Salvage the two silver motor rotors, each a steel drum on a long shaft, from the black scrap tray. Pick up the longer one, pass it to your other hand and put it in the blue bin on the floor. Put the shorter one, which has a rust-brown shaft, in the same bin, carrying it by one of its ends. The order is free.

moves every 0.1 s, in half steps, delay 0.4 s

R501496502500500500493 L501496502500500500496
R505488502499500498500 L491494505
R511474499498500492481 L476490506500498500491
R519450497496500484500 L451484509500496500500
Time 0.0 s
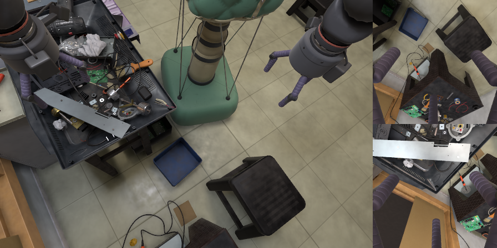C567 R440601311500600500598500522102e454472365 L571602319500600500598500522102e601472366

R527426495496500475469 L423476512501492502488
R535406493495498469500 L400470515501490502500
R540392491497498463485 L387466515501490502494
R545384491495498460500 L380466516501490502500
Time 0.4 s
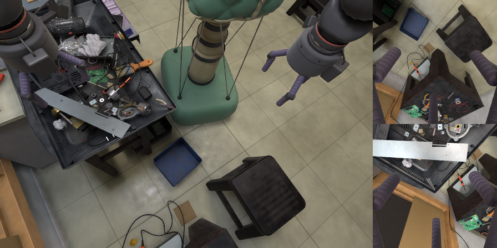C567 R441597311504600499597496522088e454470367 L567601320500600500597500523093e598472366

R545380491494498458482 L380466516501490502494
R545384491495498460500 L379464517502488504500
R540392491494498462491 L379464517502488504495
R535410493497498468500 L378464515500488504500
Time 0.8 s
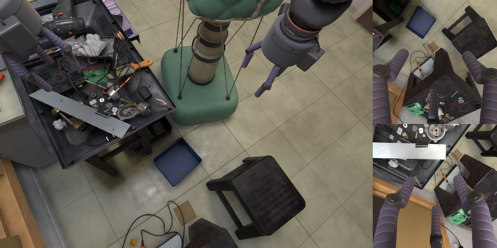C567 R446583309520598498595481523056e455464371 L551596321500600501596500528082e589470367

R525430496497500477500 L378464515499490503494
R518456500499500485500 L379464517501490502500
R509476500 L379464517501490502495
L379464519502488504500
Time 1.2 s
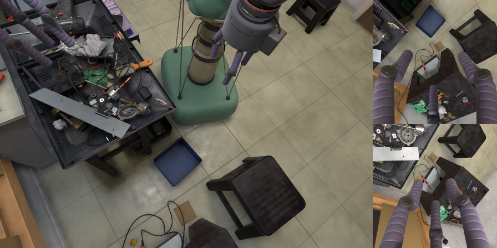C567 R454563307544590495588459525039e456457377 L527590324498600502593501535072e572469371

L379464517500488504495
L383466517502490504500
R502496504 L389466516501490502500
L408472513501492502500
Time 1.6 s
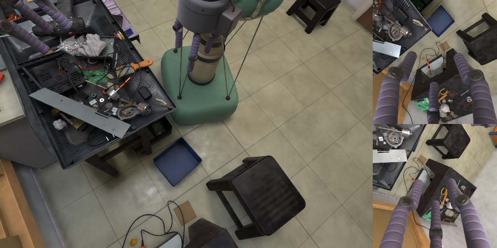C567 R456558307549587494585454525039e457456377 L508585326498600502591501541061e562470374

L431478510499494503500
L459486508
hold
hold
